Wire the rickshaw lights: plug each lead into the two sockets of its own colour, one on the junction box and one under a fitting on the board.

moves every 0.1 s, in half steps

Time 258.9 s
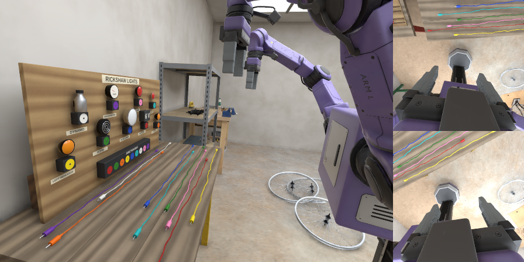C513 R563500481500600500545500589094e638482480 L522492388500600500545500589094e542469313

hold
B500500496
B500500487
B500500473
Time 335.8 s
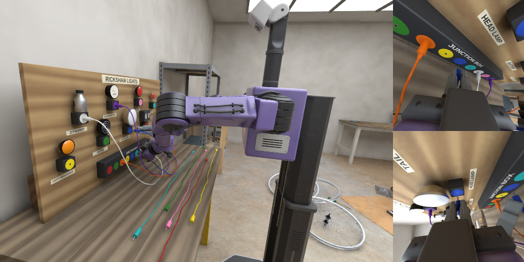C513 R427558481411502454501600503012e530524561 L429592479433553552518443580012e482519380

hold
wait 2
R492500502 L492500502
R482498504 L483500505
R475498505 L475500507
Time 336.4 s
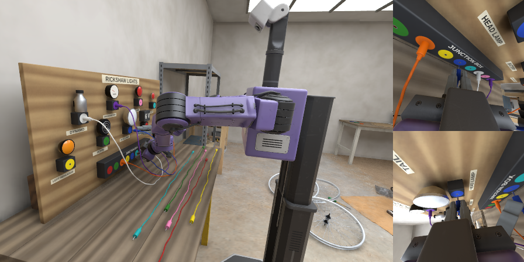C513 R426558481411502454501600503012e530524561 L428592479433553552517443580012e482519381

R473500505 L471500506
R469502506 L469500506
R465502507 L463500507
R463502509e489510488 L461502508
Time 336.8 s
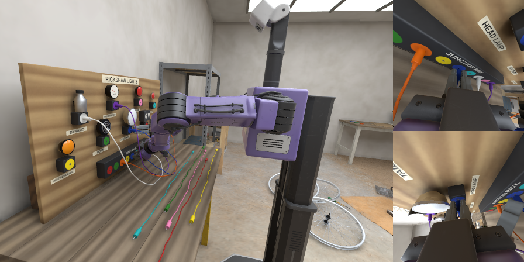C513 R422558482412502453501600503012e528525559 L425592480433553552517443580012e482519383

R459504508e489514486 L457504509
R465506507 L461506508
R469508508 L469506506
R485504505 L486504501e500512492
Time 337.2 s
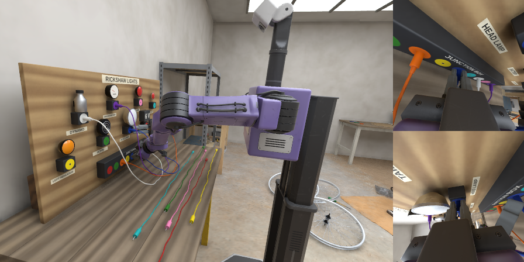C513 R421558482412502452501600503012e528527558 L423592480434554552517443581012e482520384

R502502502 L502500498
R506500501 L505498497
hold
hold
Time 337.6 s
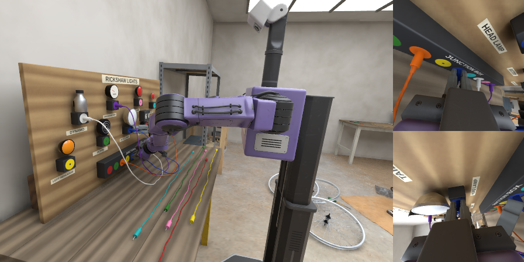C513 R421558482411502454501600503012e528526560 L423592480433553552518443580012e482520382

hold
R502500502500502500510 L504498499500500500510
R504500501500502500505 L504498499500500500507
hold
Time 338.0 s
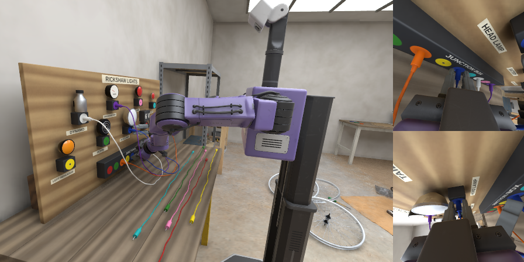C513 R422558482411502454501600503017e529526559 L424592480433553552518443580019e482520382

hold
R504500501 L504500497
R530500506 L524492487
R563496508502500498500 L550482476
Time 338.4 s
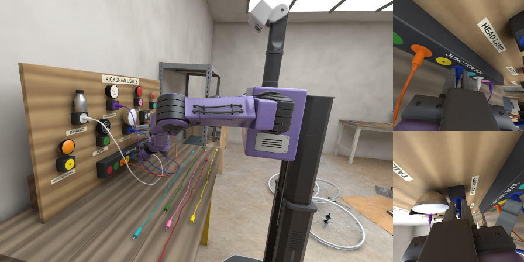C513 R423558483411502455501600503017e530525560 L425591479433553552518443580019e482520381

R589486496505504493500 L582478469500498500500
R599478484508510488500 L604480467498494498500
R588488493514518479500e515458513 L614488469495486497500e503476485
R574506512517524472500e516436511 L616496469491478496500e500478510
